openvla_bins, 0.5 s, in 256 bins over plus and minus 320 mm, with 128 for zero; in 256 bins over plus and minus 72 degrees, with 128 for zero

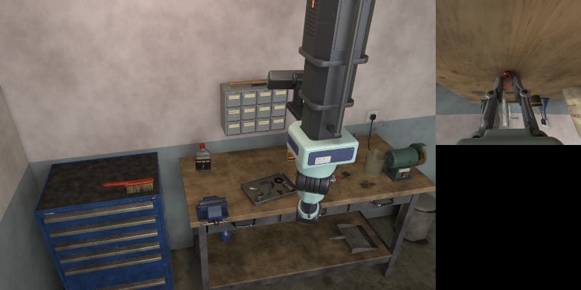R 597 176 1829, 53 55 65, -45 -46 76, 20. Base. Camera 1146, -2 -85 -53

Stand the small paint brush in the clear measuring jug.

129 117 122 133 132 134 1 128 128 128
